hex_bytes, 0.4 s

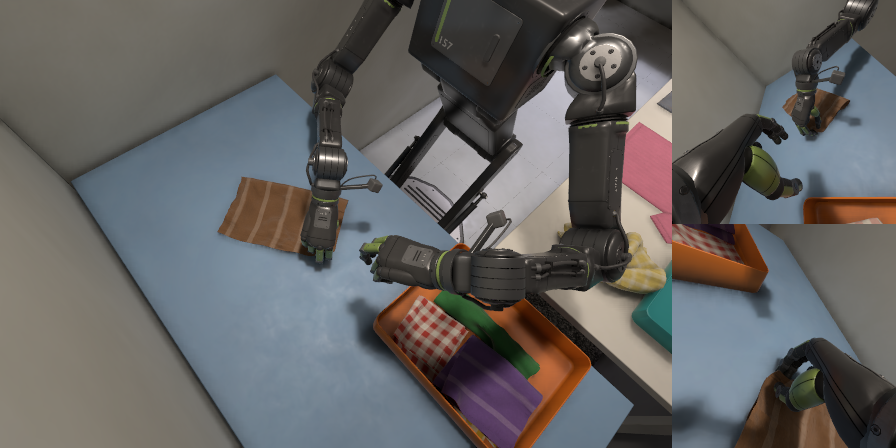R 19 815 361, -1 100 -1, -14 -1 -99, 9, tips 15 38 122, 23 61 124, 6 62 124, -10 40 65, -22 39 58. L 132 629 243, -12 99 7, 86 14 -49, 63, tips 15 -8 124, 23 -86 125, 7 -86 125, -10 -40 66, -21 -39 60. Base. Camera 830, 5 88 46, 100 -5 0

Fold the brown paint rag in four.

7FE7CD8037D680A7FFFFF80C8677D67EE7C47EC8017C97F28007FC7E38078017E6800800800800800800575800800800800800800800800800800800800800800800800800800
